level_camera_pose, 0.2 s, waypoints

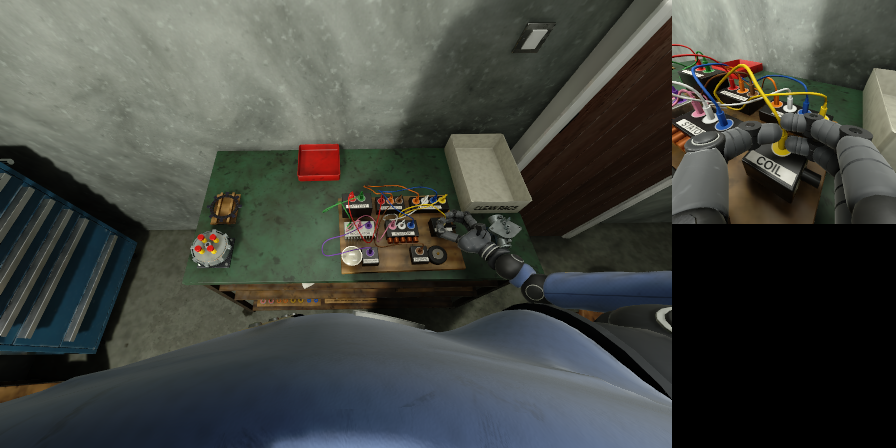R 394 829 466, -48 31 82, 87 4 49, 0, tips 0 -14 159, 15 5 160, -15 12 161. Base. Head 0 62. Camera 1738, 0 88 47, 100 0 0
R598707367452531582587504549000t500500500i500500500m500500500 B500500500 E500500

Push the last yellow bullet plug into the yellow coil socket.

R599709366452531582587504549000t500513492i500491494m500488493
